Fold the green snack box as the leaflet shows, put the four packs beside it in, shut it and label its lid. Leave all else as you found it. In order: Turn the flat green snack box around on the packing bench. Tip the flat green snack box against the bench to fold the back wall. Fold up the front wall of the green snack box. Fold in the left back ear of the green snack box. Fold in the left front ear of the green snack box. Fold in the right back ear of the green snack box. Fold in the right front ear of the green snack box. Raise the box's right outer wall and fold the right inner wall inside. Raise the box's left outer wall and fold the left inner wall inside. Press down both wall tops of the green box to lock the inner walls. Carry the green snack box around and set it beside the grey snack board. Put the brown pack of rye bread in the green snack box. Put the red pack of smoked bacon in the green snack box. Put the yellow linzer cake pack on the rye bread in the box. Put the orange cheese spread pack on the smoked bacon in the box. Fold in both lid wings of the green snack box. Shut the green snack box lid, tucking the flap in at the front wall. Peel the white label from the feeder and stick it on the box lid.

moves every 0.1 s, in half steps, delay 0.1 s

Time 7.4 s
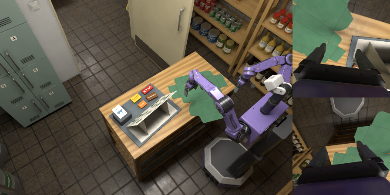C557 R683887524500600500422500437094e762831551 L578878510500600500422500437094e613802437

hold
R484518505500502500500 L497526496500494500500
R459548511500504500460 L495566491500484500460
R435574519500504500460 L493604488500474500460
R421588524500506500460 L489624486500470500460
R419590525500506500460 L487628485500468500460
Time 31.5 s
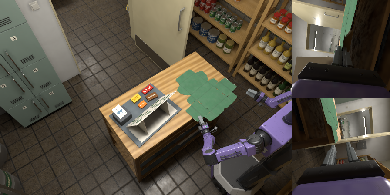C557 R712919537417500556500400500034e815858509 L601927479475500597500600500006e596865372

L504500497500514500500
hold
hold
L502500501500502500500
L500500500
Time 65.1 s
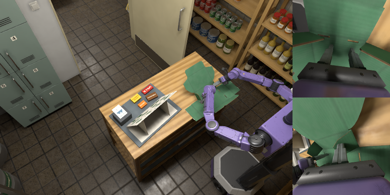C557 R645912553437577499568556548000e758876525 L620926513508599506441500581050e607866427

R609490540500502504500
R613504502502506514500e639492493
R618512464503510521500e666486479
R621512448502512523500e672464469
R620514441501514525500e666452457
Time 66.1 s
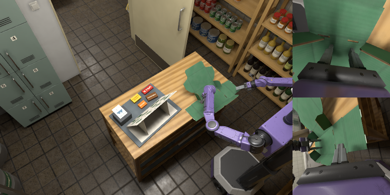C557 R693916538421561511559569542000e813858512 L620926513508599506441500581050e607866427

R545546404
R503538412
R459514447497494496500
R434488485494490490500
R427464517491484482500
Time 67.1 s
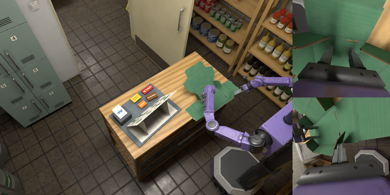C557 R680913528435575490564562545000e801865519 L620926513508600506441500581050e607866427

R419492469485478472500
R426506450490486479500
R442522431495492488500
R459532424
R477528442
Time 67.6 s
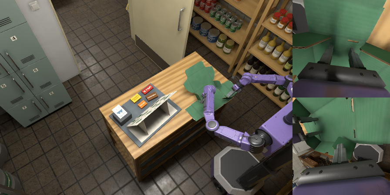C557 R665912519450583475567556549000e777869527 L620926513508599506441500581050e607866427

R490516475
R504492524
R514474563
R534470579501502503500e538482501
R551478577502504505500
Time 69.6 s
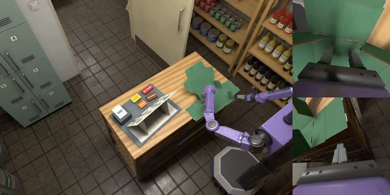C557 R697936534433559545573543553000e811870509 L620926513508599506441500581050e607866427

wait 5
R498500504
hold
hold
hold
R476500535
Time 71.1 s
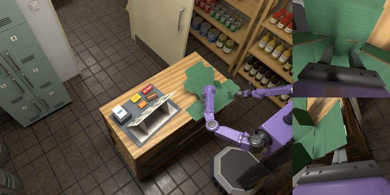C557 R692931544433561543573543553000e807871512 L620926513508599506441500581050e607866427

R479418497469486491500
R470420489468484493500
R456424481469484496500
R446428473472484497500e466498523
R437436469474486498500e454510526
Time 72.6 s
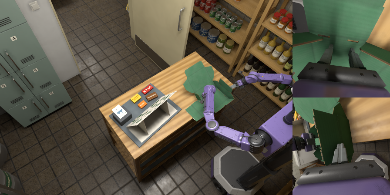C557 R670903537432574501565559547009e790864524 L620926514508599506441500581050e607866427

R555514569497508521500
R551524568497508521500e557500470
R549536569495508520510
R544544569492506521500
R540546564493506519500
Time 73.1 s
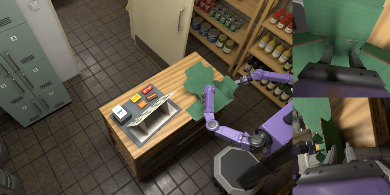C557 R681907551422563503558570542030e801864519 L620926514508599506441500581050e607866427

R526534546496504513500
hold
hold
hold
hold
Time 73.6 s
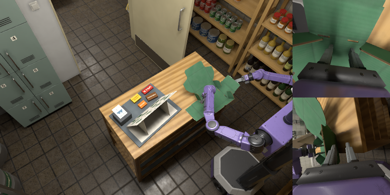C557 R685911556419558503554574539030e803865517 L620926514508599506441500581050e607866427

R499502502
hold
L498502499
L498476499
L499440497499502502500e489476499
L499398497497500505500e487452505
L495376493494498508500e488438507
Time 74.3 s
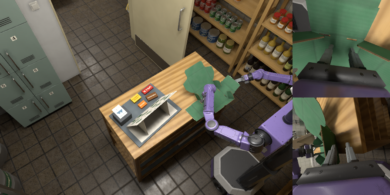C557 R685912557419558503554574539030e803865517 L620921514508600506442500581050e607865427

L488370492491498509500
L462396490487498505540
L428436491484498501540
L419484493483498498535
L438526494487500498500
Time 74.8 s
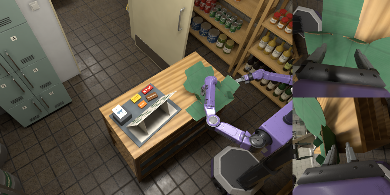C557 R685912557419558503554574539030e803865517 L611900512504600497440505580094e605850430

L472542493492500498500
R500500500 L500536487495500497500
L515518478
L524512469495500497500
L527514464494500495500
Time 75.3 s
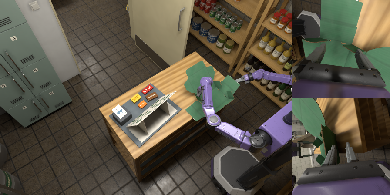C557 R685911557419558503554574539030e803865517 L609904509505600493440508580094e606851430

L527516464490500493500
L527516464486500488500
L527518464480500486500
L527520464476500481500
L523522467472500480500
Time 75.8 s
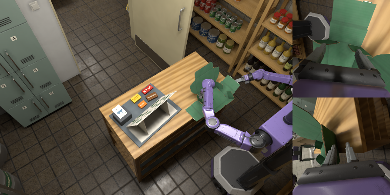C557 R685911556419558503554574540030e803865517 L615905501511598485441519579093e603852426

L518526473482500487500
L510528485500500500500
L505520494513500509500
L500516500
L495514506
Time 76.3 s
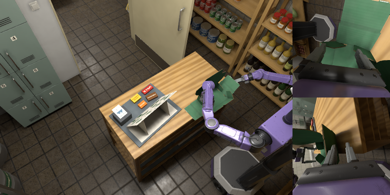C557 R685912557419558503554574539030e803865517 L617909498512598484442521578094e602854425

L491512513496500498500
L488516516496500498486
L487518518
L488522516501500503485
L488524516506500505500
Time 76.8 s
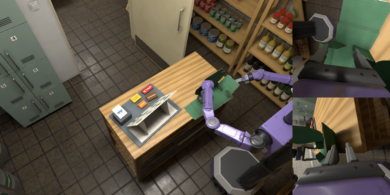C557 R685911556419558503554574539030e803865517 L615909501513598483442522578067e604853427

L488528516514500512488
L488534516522500518500
L492532512524500519488
hold
hold
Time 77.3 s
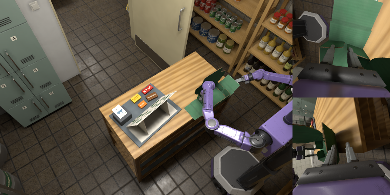C557 R685912556419558503554574539030e803865517 L613910504504600495440506580041e602855424

hold
L504528497500500500490
hold
hold
L502522496
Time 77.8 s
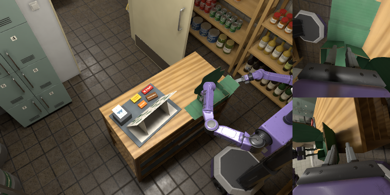C557 R685912556419558503554574539030e803865517 L613911504503600496440505580030e602856423

hold
hold
R479480503501500498500
R457462501502500496525
R440448491501498494500
R433450478500496491500
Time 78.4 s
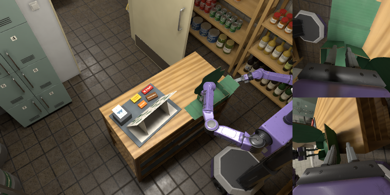C557 R681908556419559503555573540055e800865519 L613910504503600496440505580030e602856423

R430464466498494490500
R429478458497494492515
R428496456496494494500
R429508454496494496506
R431520455496494496500e441524511
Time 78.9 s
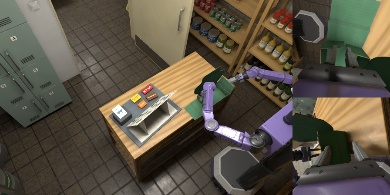C557 R669902550422563500557571541070e791866524 L613910504503600496440505580030e602856423

R438528458496496496500e445526507
R448534465499496493500e452524503
R460538473504498491497
R469536482512498484500
R477534489519500476500
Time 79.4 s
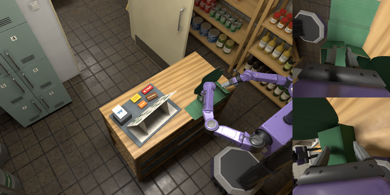C557 R657907542425566496559569542076e780871526 L613911504503600496440505580030e602856423

R484528497524502469500
R490522502527502469492
R493518505527502469500
R496518507528502469490
R496522509528504469500
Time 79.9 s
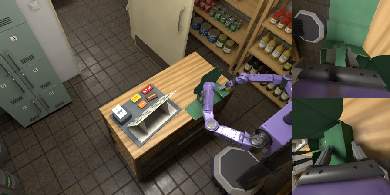C557 R654912541440580510571547552056e769866529 L613910504503600496440505580030e602856423

R495520511528504469490
R498516513528504469500
R497516510528502469500
R498520513528502471500
R499522515529500472493
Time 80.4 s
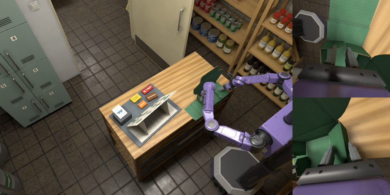C557 R653914542457586526579522557045e761862530 L613910504503600496440505580030e602856423

R501522516528500471500
R505520516528500471506
R512522512522500473500
R515524510517500479480
R514518507507500490500
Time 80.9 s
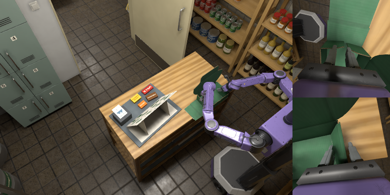C557 R654918545474586543581495558044e751857530 L613910504504600496440505580030e602856423

R510512507500502500460
R506506505495502506500
R504508506493502505500
hold
hold
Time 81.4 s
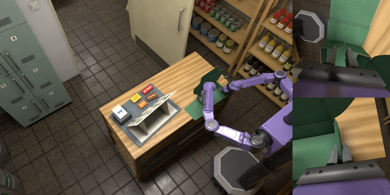C557 R656920545473586543581496559013e753858530 L613910504504600496440505580030e602856423

hold
L500496500
L499472497501502503500
L496460485505510509500
R505506503 L493456470513522515469
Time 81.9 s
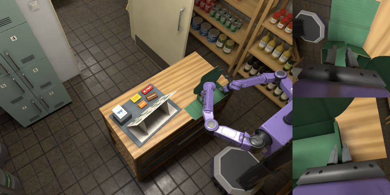C557 R656920545472586542581497559013e754858530 L613908504503600496441505580031e601854422

R513506495 L492466454514530520500
R521506488 L488472447517534524500
R529506483503504495500 L491482446517536524500e473496424
R529506481 L493490447517538524500
R523506485 L494502448517536524500
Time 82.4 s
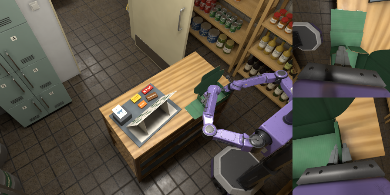C557 R659920544474586543582497557013e757858531 L611902494488599509460487591000e595852407

L495512451517536524500
L497526452517536524500
L499534453517536524500
L499540453517536524500
L501544453517536524500
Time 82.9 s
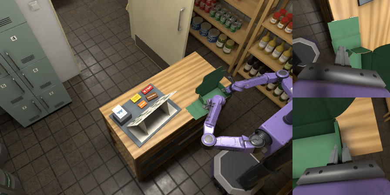C557 R661920542474586543583497556013e758857531 L610905485476594524486472595000e592853393

L501544453517538524500
L501544453517538524500
L501544453517536524500
L502546456517536524500
L501548462517536524500
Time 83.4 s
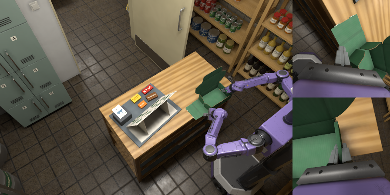C557 R661920542474586543583497556013e758857531 L610914475469585544518460590000e594855375

L501550471517536524500
L500556482517536524500
L499560493517536524500
L497564496517536524500
L498564499517538524500
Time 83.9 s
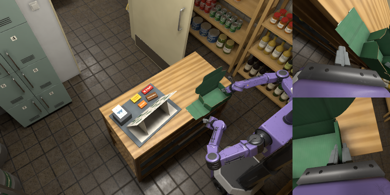C557 R661920542474586543583497556013e758857531 L610926470470571564550455574000e597856362

L498566499517538524500
L500562500517536524500
L501546498512526517500
hold
hold
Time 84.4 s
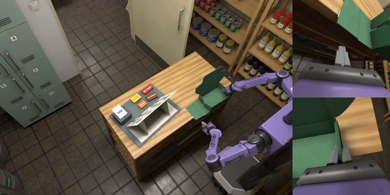C557 R662920542474586543583497556013e758857531 L610938469476559577572457555000e598859361

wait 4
L500498500
hold
hold
hold
L475490537500504500500
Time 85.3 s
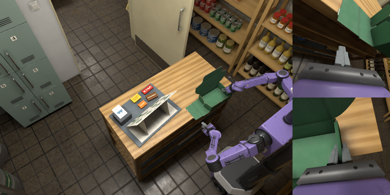C557 R661920542474586543583497556013e758857531 L610938469477558578573458553000e598859361

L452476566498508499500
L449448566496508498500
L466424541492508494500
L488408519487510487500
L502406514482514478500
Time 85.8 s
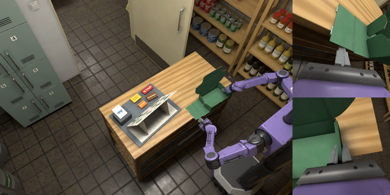C557 R662920542474586543583497556013e758857531 L603930479482561577575458551000e596855364

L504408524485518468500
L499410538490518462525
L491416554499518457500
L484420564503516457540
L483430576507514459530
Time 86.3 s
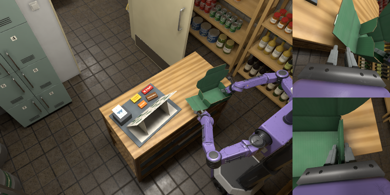C557 R662920542475586544582495557014e757857531 L602911485506569572569445547040e595847367

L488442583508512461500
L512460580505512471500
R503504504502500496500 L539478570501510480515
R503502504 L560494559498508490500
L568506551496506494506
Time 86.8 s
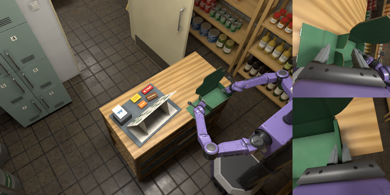C557 R661920542474587542582497557013e758858531 L604902501527563572559430540070e592847381

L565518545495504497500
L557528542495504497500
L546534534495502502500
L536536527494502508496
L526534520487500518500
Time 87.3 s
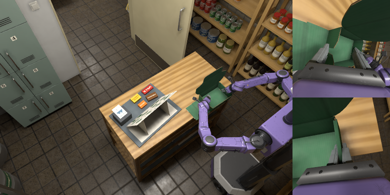C557 R662920542474587542582497557012e758858531 L616906510530566569559430541076e592847392

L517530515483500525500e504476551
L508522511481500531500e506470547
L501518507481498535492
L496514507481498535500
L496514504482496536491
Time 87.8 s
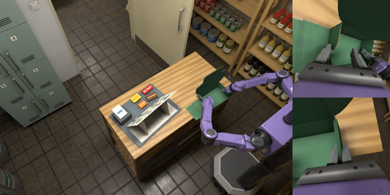C557 R662920542474587542582497557012e758858531 L619912512516578561571448548064e593841403

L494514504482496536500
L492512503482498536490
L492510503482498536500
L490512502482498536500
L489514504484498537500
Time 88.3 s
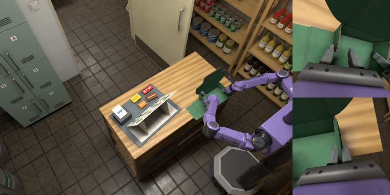C557 R662920542474587542582497557012e758858531 L618914513493586550580475554045e597834413

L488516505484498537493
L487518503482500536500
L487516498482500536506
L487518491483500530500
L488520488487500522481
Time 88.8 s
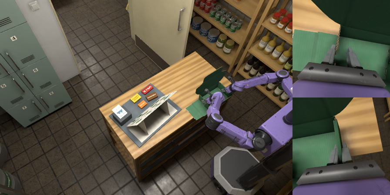C557 R662920542474587542582497557012e758858531 L615918513470587540583503556044e603830425

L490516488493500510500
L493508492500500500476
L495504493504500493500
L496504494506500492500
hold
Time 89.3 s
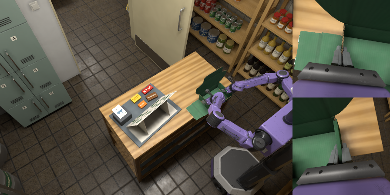C557 R662920542473587542582498557013e758858531 L613920512467586538582507556007e603830424

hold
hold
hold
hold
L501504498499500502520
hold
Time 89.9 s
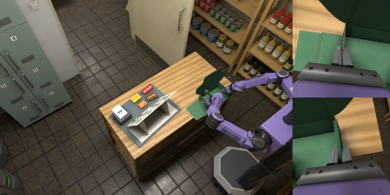C557 R662920542473587542582497557012e758858531 L613920512469586539583504556006e602830423

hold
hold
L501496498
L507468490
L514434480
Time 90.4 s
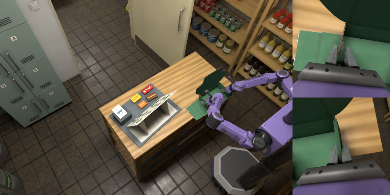C557 R662920542473587542582497558012e758858531 L613920511468586539583505556026e602830423

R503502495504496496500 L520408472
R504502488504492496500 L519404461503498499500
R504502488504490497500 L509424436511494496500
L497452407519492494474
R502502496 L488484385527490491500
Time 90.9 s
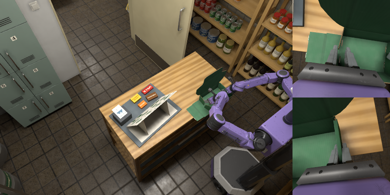C557 R662920541472587542580497560013e759858531 L616904505468586541582504557026e601821414

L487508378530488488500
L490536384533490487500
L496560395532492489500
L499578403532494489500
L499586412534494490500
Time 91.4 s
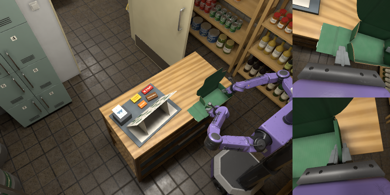C557 R662920540472587541579497561012e759858531 L614906481471578556578485561000e593829383

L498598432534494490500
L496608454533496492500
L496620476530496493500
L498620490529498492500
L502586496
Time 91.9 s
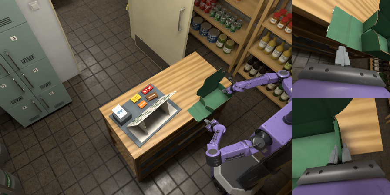C557 R662920540472587541580497561012e759858531 L612930468473563573573464558000e594848368

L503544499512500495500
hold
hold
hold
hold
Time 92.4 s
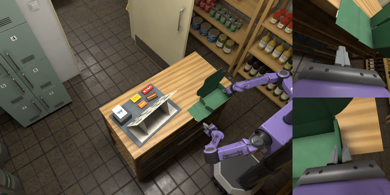C557 R662920540472587541580497561012e759858531 L613938467475559577571457556000e594851371

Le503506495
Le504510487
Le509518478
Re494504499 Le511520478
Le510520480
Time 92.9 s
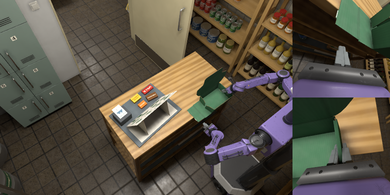C557 R662920541472587541579497561012e759858531 L613938468475559577572458556000e595853369

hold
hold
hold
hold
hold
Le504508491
